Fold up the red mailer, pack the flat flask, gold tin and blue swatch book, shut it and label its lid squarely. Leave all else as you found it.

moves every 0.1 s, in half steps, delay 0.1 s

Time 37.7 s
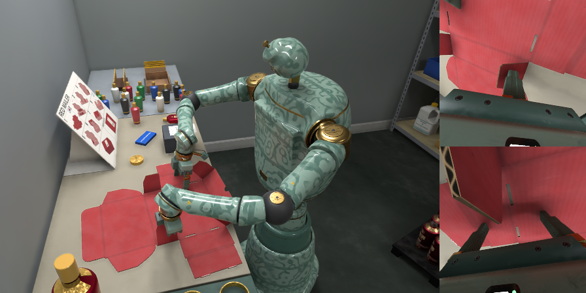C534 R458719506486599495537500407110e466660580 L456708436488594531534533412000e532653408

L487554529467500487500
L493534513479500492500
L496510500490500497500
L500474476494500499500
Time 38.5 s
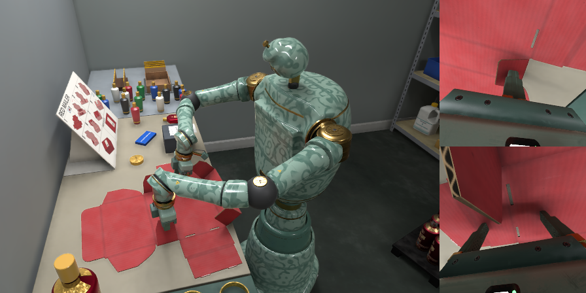C534 R458719506486599495537500407110e466660580 L454708431496600503536505407000e526648414

L430506454492500505500
L446508479
L479506494498500502500
L502504502
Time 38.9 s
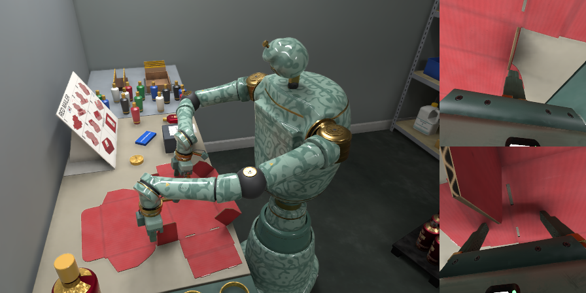C534 R458719506486599495537500407110e466660579 L444709422494600498536500407000e520648424

L511504505
L519492508e519488464
L527476510
L533466513
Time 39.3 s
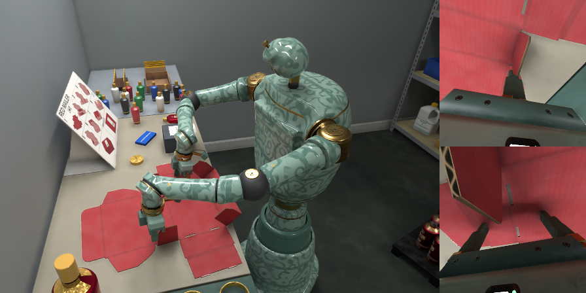C534 R458719505486599495537500407110e466660580 L447707424493600497536500407000e523646417

L537466515
L542470516500500500500
L544476518500500502500
L546482520498500504500
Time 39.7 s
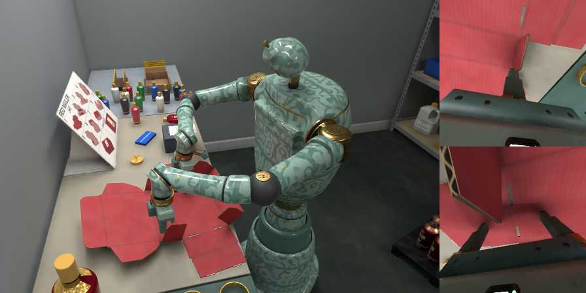C534 R458719505487599494540500408110e466660580 L455700426491600496536499407000e530642408

L548488522499500506500
L550496522499500506500
L550504522499500506500
L548514520499500506500
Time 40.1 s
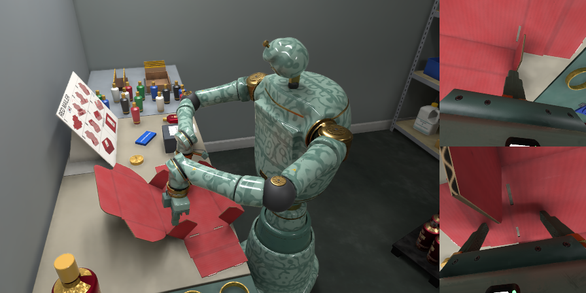C534 R459719505487599494541500409110e466660580 L465697431485599494536500407000e538640400

L546522520499500506500
L544530520498500504500
L540536518498500504500
L525530512500500504500
